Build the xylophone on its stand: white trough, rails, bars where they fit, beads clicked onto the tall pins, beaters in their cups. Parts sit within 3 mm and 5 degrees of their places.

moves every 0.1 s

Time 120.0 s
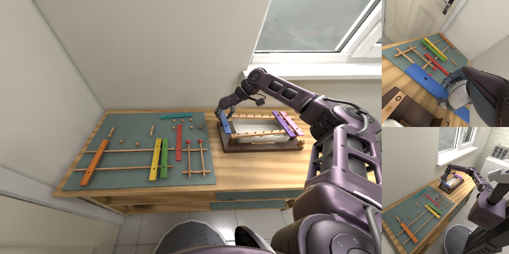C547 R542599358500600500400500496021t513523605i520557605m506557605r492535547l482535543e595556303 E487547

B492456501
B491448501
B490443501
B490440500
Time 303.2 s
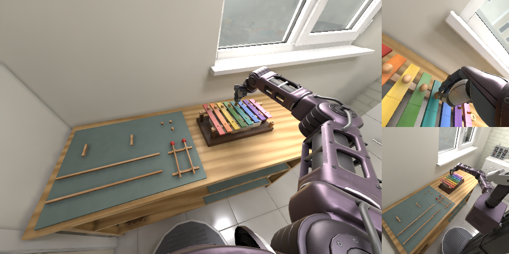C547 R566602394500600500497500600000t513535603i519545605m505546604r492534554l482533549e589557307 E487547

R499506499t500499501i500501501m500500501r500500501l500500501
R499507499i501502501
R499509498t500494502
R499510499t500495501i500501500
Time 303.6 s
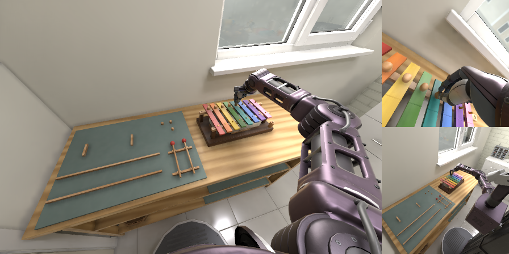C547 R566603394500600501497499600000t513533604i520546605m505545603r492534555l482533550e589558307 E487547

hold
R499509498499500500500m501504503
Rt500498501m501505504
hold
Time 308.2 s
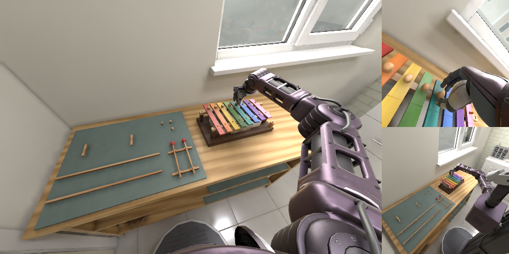C547 R566602394500600500497500600024t512522604i520558605m505558605r492534550l482534545e589558306 E487547

R470482496500496500500l500499504
R454487494500493500500r500500502l500499503
R444492493500492500500r500500502l501499503
R438497492500491500500e481498513
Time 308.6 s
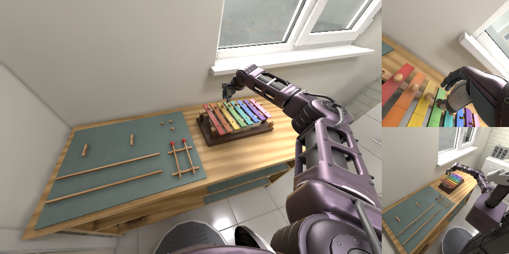C547 R548597392500600500488500599026t512520604i520559605m505559605r492534553l482533549e585556309 E487547

R438500492500492500500r500500502e478497514
R437502492500491500500r500500502l500500501
R438504493500491500500
R438506493500491500500
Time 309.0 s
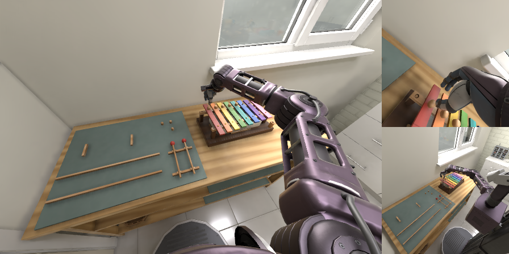C547 R524599389500600500476500597026t512520604i520559605m505559605r492534555l482533550e575556315 E487547

R438507492500491500500
R439508492500491500500
R439510492500492500500e463504510
R439512492500492501500e459504510
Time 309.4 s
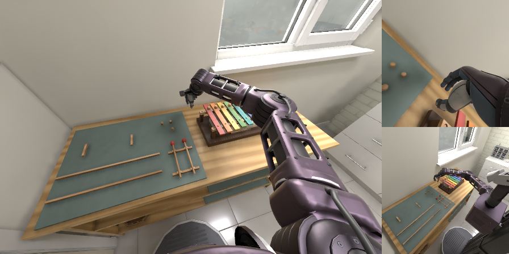C547 R500602387501600500465501594026t512520604i520559605m505559605r492534556l482533550e561558320 E487547

R439513493501492501500e458505507
R440515493501491500500
R441518493501491500500
R445520493500492500500
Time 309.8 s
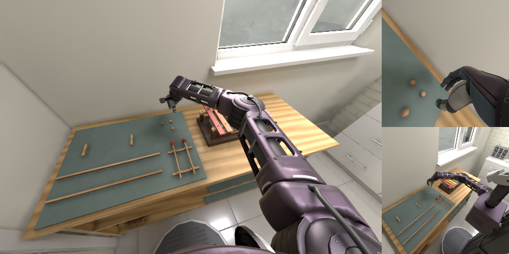C547 R477609384500600500454500589026t512520604i520559605m505559605r492534556l482533550e543561322 E487547

R450523493500493500500
R460524494501495500500
R472523496501496500500
R484519498
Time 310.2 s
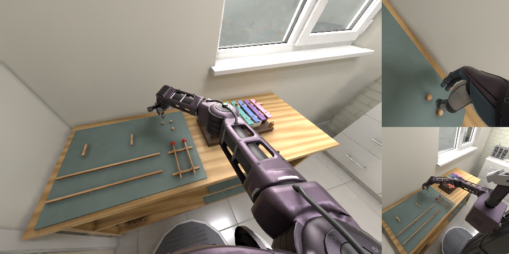C547 R463618383501600500448500585026t512520604i520559605m505559605r492534556l482533550e527566320 E487547

R493513498
R498507499
hold
hold
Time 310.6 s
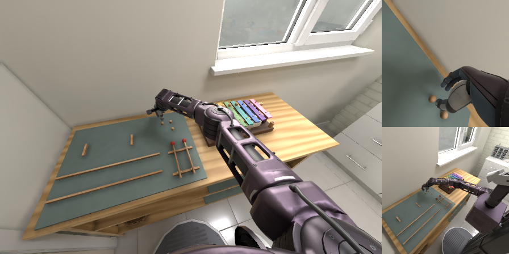C547 R462621382500600500448500585026t512520604i520559605m505559605r492534556l482533550e524568319 E487547

hold
R500499499
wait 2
R500506499
R500514498
R501521498
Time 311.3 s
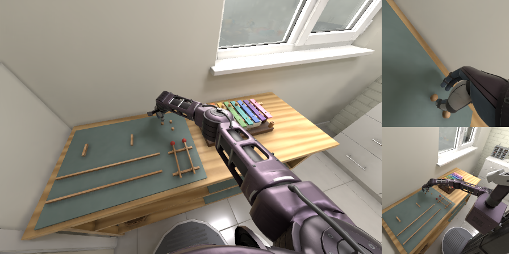C547 R462624382500600500448500585026t512520604i520559605m505559605r492534556l482533550e524570318 E487547

R500522499
R500518499500500501500
R499512498
hold
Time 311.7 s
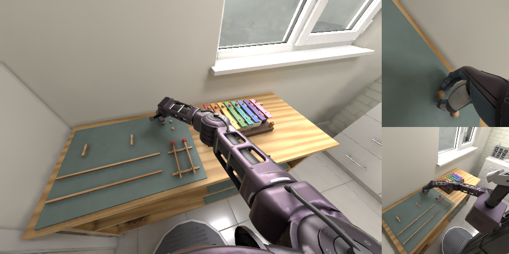C547 R462631382500600500448500585026t512520604i520559605m505559605r492534556l482533550e522574317 E487547

R500502499
hold
hold
hold
Rt501504500i500495500m500496500
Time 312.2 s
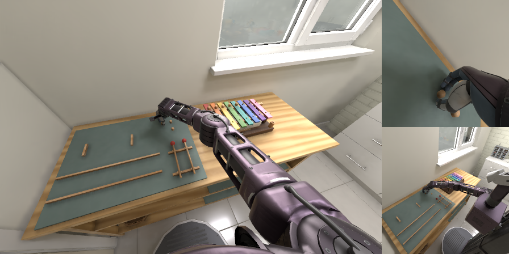C547 R462631382499600500448500585026t512520604i520559605m505559605r492534556l482533550e522574317 E487547

R500500499
Ri500495500m500496500
Rt500503500i500495500m500496500
Rt500503500i500497500m500496500
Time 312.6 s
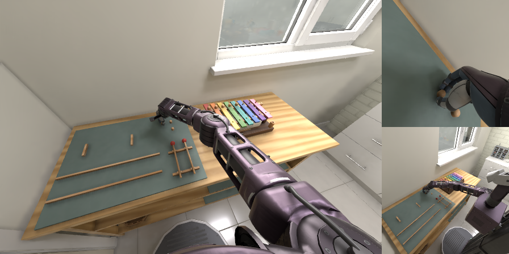C547 R462631382499600500448500585015t513525604i520552605m505553605r492534556l482533550e522574317 E487547

hold
Rt500501500i500498500m501500500
R499498499t500505499i500496499m500498499r500500498l500500499
R499492499t500506499i499495499l501500498
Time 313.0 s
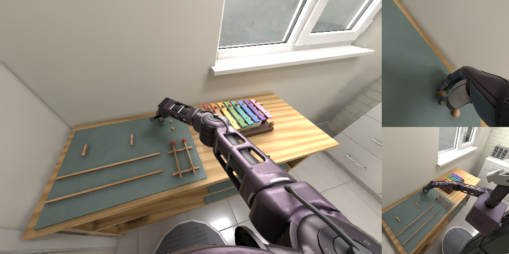C547 R462631382500600500448500585011t513527604i520550605m505552605r492534555l482533550e522574317 E487547

R500485499r500500497
R506474500500501500500m500497499l501500498e514484508
R513467500500503499500r500500498l500500498
R526462502500507500500t501506498i500496499m500496499r500500498l500500498
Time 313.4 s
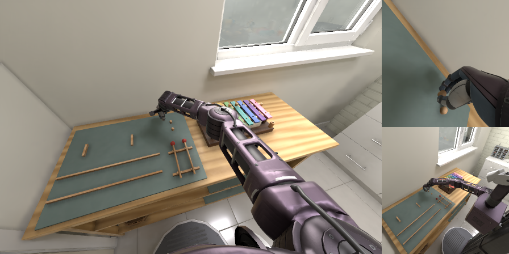C547 R465621383500600500450500587010t512527604i519549605m505551604r492534552l483533547e527569319 E487547

R538465503500510500500r500500498l500500498
R548468505500512500500r500500498
R551472505499513500500t500505499r500501498l500501499
R553474506499514500500i499498499m500497499e541485501
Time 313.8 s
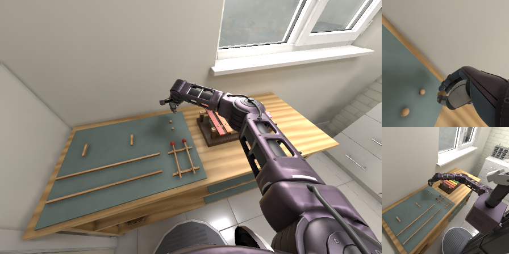C547 R484609385499600500465500594009t513528604i520548605m505551605r492534550l482533545e544563322 E487547

R553477506500514500500t500504499e540485498
R554480506500514499500t500504499i500499500m500498500e537488496
R554482505500515499500t500503499r500500501e535489494
R555483505499515500500t500502500i500499500l500500501
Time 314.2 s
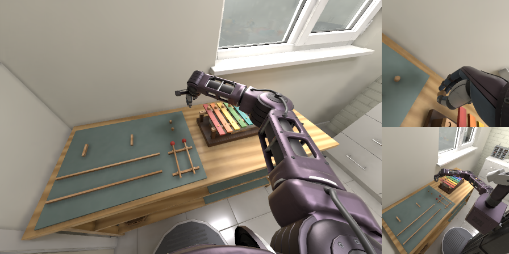C547 R505601388500600501485499599010t513527604i520549606m505551605r492534550l482534545e559558320 E487547

R555484506500515500500m500499499r500500502l500500502
R556486506500514500500t500501499
R556487506500515499500t500501499r500500502
R556488505499515499500i500499500l500500501
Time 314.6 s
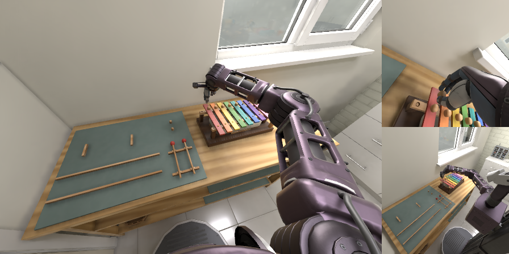C547 R527596390500600500505500600011t512526604i520548606m505551605r492534552l482534547e571555317 E487547

R556489506500515500500t501503500r500500502e523493490
R557491506500515500500t501507498i499498499m500497499r499500500e522493489
R557492506500515500500t501508498i499497499r500500498l500500499e520494489
R557495506500515499500t500506499l500500498
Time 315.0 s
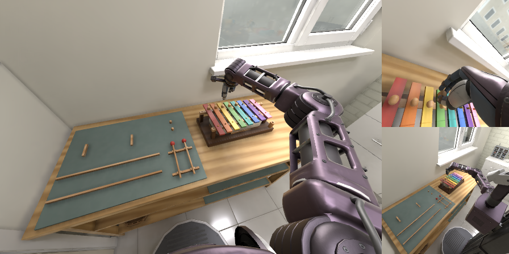C547 R550593393499600500525500597009t513528604i520549606m505551605r492534552l482534547e580553313 E487547

R557498506500515499500t500504499
R554501505500514499500r500501499
R549505504500513500500t500503499i500498499
R538510503500511500500m500498500l501500501
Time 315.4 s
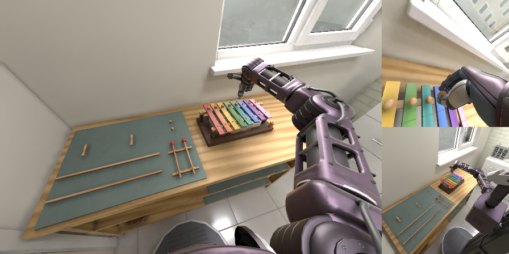C547 R570594395499600500542501591010t513527604i520548605m505551605r492535550l482534546e584553310 E487547

R528513502501508500500t500502500i500499500m500499500r500499501
R516513501501505499500r500499502
R507510500t500502500l500500501
Rr500500502l500500502
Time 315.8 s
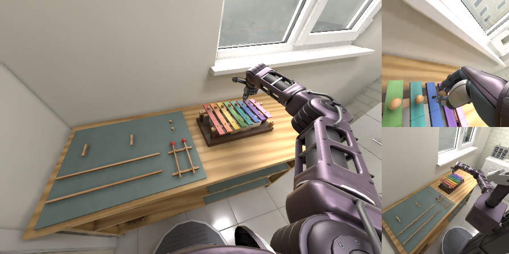C547 R576599396500600500548500588011t513526605i520548606m505551605r492534552l482534547e585556309 E487547

R499501499t500502499
hold
Rr500500501
Rt500501500
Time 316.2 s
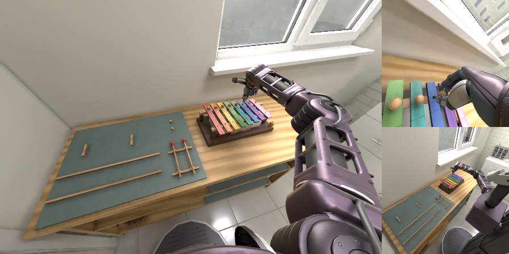C547 R576599396500600500548500588011t513526604i520548606m505551605r492534554l482534548e585556310 E487547

hold
hold
R499503499l500499501
R498507500
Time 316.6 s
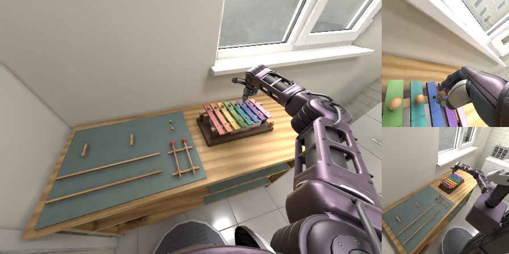C547 R576600396500600500548500588011t512526605i520548606m505551605r492534554l482533549e585556310 E487547

R498510500
R499509500
R499507499
R499505498
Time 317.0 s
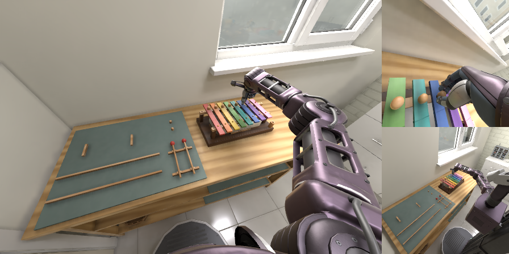C547 R576604397500600500548500588011t512526605i520548606m505551605r492534554l482533549e584558310 E487547

R499503498
hold
hold
hold
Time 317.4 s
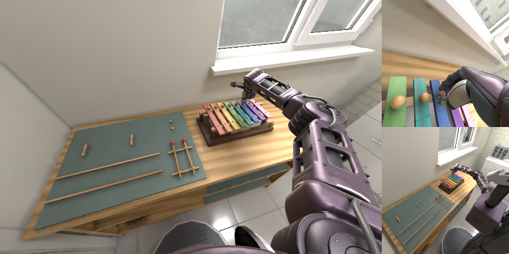C547 R576605396500600500548500588011t512526605i520548606m505551605r492534554l482533549e584558310 E487547

R500499498t500501500i500500499m500499500
R500500497t501500500i500499500m500499500
Rt500498500i500502500m500502500
R499499497t500495500i500504500m500505500
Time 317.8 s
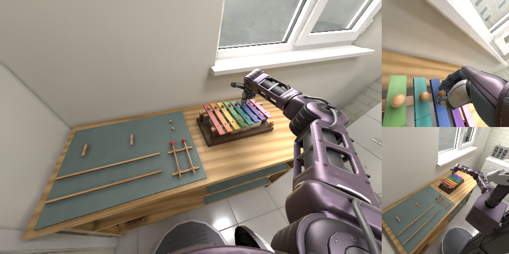C547 R576605396500600500548500588013t513525605i520549606m505552605r492534554l482533549e584558309 E487547

R499494498
R499490498t500499500m500502500
R499488499i500502500e500493501
R499490499i500504500r500500501e500493501
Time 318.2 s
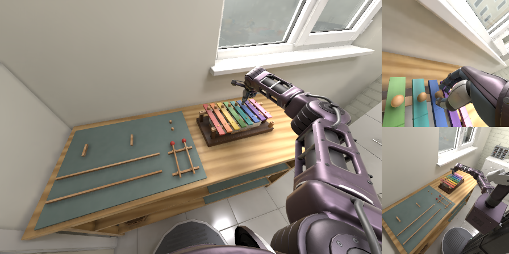C547 R576602396500600500548500588019t513522605i520553605m505555605r492534554l482533549e585557309 E487547

Rt500501500i500503500
Rl500500501
Rt500501500
Rr500500501
hold
Rt500506500i500494500m500495500
hold
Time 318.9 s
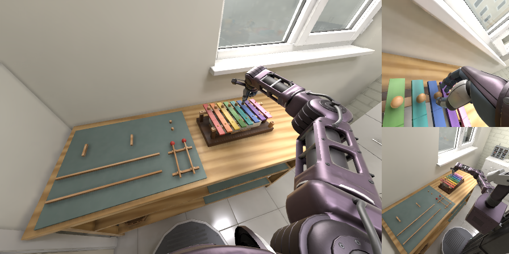C547 R576601396500600500548500588017t513524605i520554606m505554605r492534556l482533550e585556309 E487547

Rt500506500i500494500m500495500
Rt500505498i499497499m500498499
Rt501517493i498491497m500492496r500500498l500500498
Rt500507498i499496499m500497499r499500500l500500499
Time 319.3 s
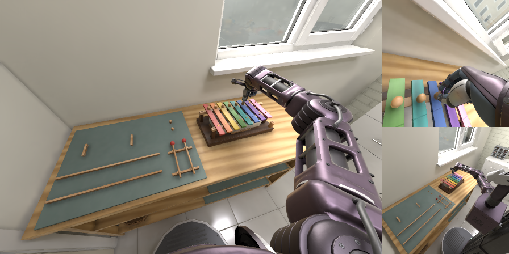C547 R576601396500600500548500588001t513534603i519547605m505548604r492534555l482533550e585556309 E487547

Rt502516494i499492497m500492497r500500498l500500498
Rt502516492i498491496m499492496r500500498l501501498
Rt501508496i499495498m500496498
Rt499492503i500502501m500503502r500500502l500500501
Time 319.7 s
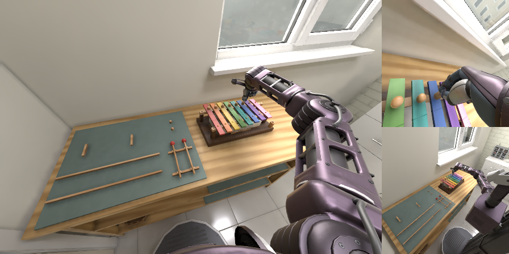C547 R576601396500600500548500588000t513541601i519545604m505544603r492534553l482533547e585556309 E487547

Ri501502501r500500502l500499502
Rt500493503
R499500499r500500501l500500501
R499502499
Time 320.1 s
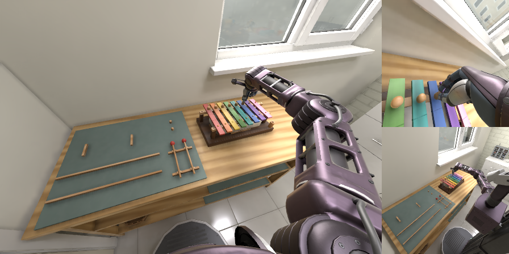C547 R576601396500600500548500588002t513532604i520547605m505547605r492534555l482533549e585556309 E487547

R500505499
R500507499
R499508498
R499509498
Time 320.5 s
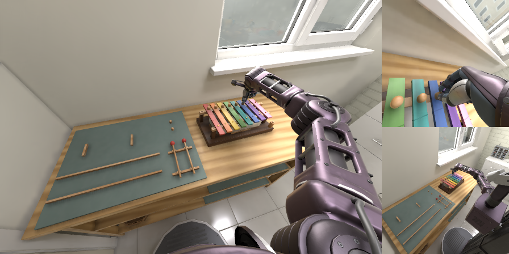C547 R576603396500600501548499588002t513532605i520547605m505546604r492534555l482533550e585557310 E487547

R499510498
Rm500501502
hold
R499509499498500500500m501501503
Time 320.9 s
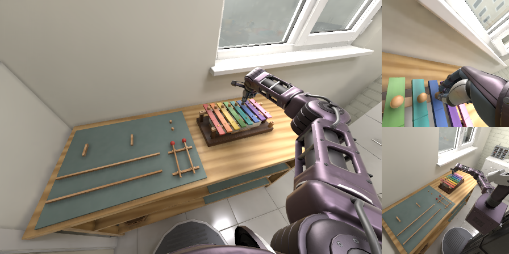C547 R577603397500600502548498588002t513532605i520547605m505546603r492534555l482533550e585557310 E487547

Rm501501504
hold
R498508498t499493500i500507500m500509504
R498505498t499490499i500509500m501514503
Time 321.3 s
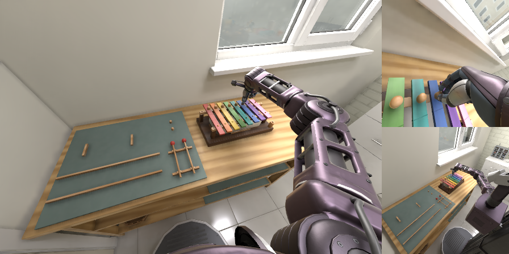C547 R577603397500600501548499588007t513529605i520550605m505547604r492534555l482533550e584557310 E487547

R498501498t499490499m500516503
R499499499t500496500m500516504
R499495499m499502499
R499499498m500496498
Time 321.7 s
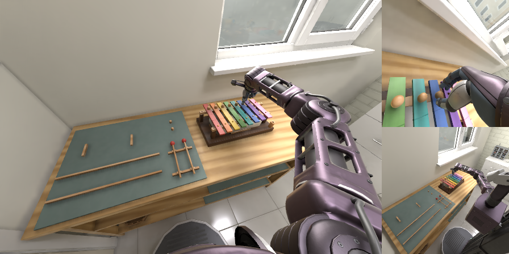C547 R576602396500600500548500588023t512522604i520556605m505560606r492534555l482533550e585557309 E487547

R499504498m500494498
R500507499
R500506499
R499503499
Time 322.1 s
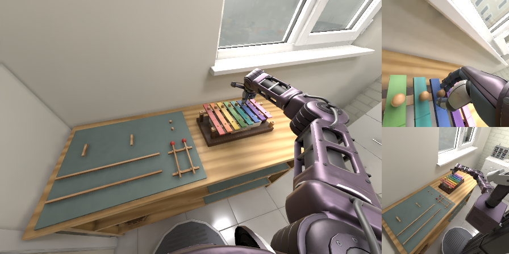C547 R576605396500600500548500588021t512522605i520556605m505556605r492534555l482533550e584558309 E487547

hold
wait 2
Rt500505500i500496500m500495500
hold
Rt500505500i500496500m500495500
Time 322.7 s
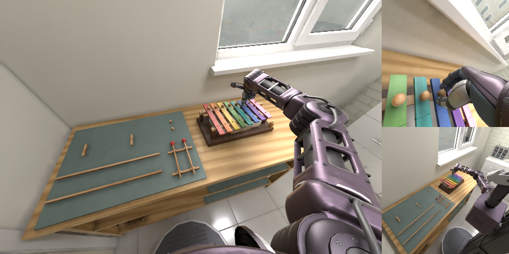C547 R576605396500600500548500588014t512526605i520553605m505552605r492534555l482533550e584558309 E487547

Ri500499500m500499500
Rt501506498i499498499m500498498r500500499l500500499
Rr500500497l501500498
Rt501504499m500498499
Rt500504498m500497499l501500498
Rt500506498i500497499r500500498l500500498
Rr500500498
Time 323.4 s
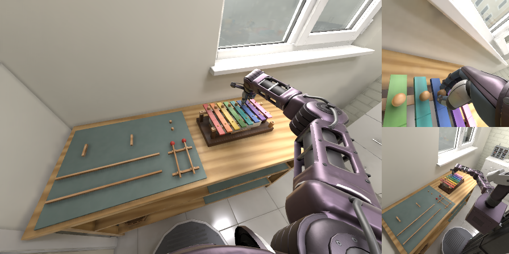C547 R576605396500600500548500588010t512528604i520551605m505551605r492534552l482533546e584558309 E487547

R499498499m500496499r500500498l500500498
R499495499t501507498r500500498
Rr500500498l501501498
Rr500500498
hold
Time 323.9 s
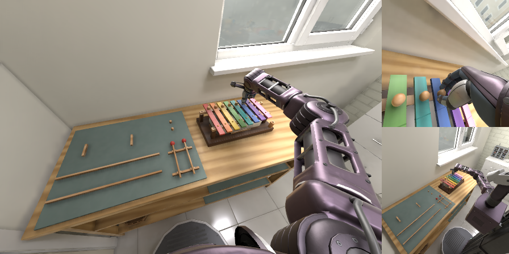C547 R576604396500600500548500588010t513528604i520551605m506551605r492534549l483534544e584558309 E487547

hold
Rt500507498r499501499l499501499
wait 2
R500499499t500504499i500498500m500498499
R500501499t501500500i500499500m500499500r501499501
Rt500498500i500502500m500502500
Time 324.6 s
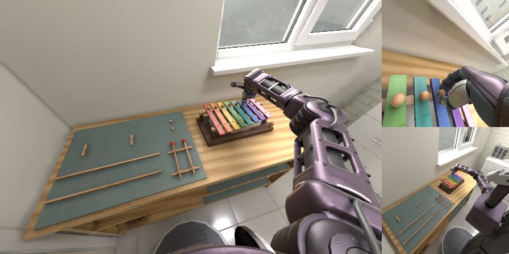C547 R576605396500600500548500588011t513527604i520551605m506551605r492534548l482535543e584558309 E487547

R499499498t500496500i500505500m500505500
R498491498t500494500i500507500m500508500r500500501l501499502
R497483498500499500500t500494500i500505500r500500502l500499503
R487475498500496500500m500503500r499501504
